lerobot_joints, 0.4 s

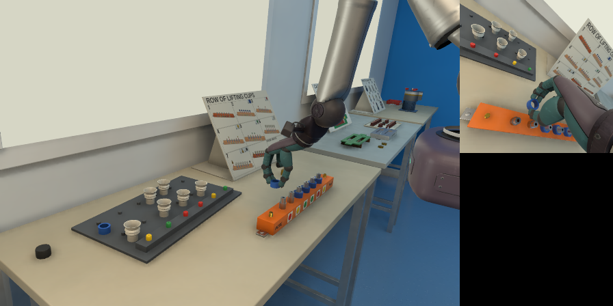R joints 7 44 2 129 15 -31 -6, 461 -42 96, 0 -1 -100, 96 -27 0, 19, tips 15 30 124, 24 64 125, 7 63 125, -10 42 56, -22 42 51. Torso joints 844. Base. Camera 129 728 418, 51 -81 -29, -84 -55 6
{"j1.pos": 6.9, "j2.pos": 44.3, "j3.pos": 2.1, "j4.pos": 128.8, "j5.pos": 14.9, "j6.pos": -30.9, "j7.pos": -5.6, "grip.pos": 20, "thumb_x.pos": 14.8, "thumb_y.pos": 29.7, "thumb_z.pos": 124.0, "index_x.pos": 23.9, "index_y.pos": 64.2, "index_z.pos": 125.3, "middle_x.pos": 6.6, "middle_y.pos": 63.3, "middle_z.pos": 125.3, "ring_x.pos": -10.0, "ring_y.pos": 42.1, "ring_z.pos": 56.3, "little_x.pos": -21.8, "little_y.pos": 41.6, "little_z.pos": 51.4, "t1.pos": 844.4, "forward.pos": 0.0, "left.pos": 0.0, "turn_left.pos": 0.0}

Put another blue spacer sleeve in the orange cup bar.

{"j1.pos": 14.8, "j2.pos": 45.8, "j3.pos": 2.8, "j4.pos": 133.5, "j5.pos": 6.1, "j6.pos": -36.6, "j7.pos": -3.2, "grip.pos": 5, "thumb_x.pos": 15.9, "thumb_y.pos": 44.0, "thumb_z.pos": 120.0, "index_x.pos": 22.6, "index_y.pos": 56.6, "index_z.pos": 123.3, "middle_x.pos": 6.3, "middle_y.pos": 56.1, "middle_z.pos": 122.4, "ring_x.pos": -10.5, "ring_y.pos": 41.6, "ring_z.pos": 56.8, "little_x.pos": -21.3, "little_y.pos": 41.2, "little_z.pos": 51.8, "t1.pos": 844.4, "forward.pos": 0.0, "left.pos": 0.0, "turn_left.pos": 0.0}
